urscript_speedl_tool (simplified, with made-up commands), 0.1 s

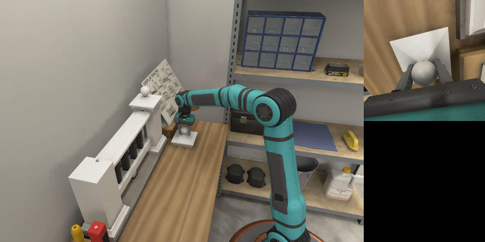R 6 838 1166, 0 100 0, -97 0 25, 47. Base. Camera 1637, -1 54 84, 100 1 0

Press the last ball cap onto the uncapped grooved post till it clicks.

speedl(in_tool([0.011, -0.008, -0.024, 0.04, 0.01, 0.00]), a=5)
rq_move(238)
set_base([0.000, 0.000, 0.00])
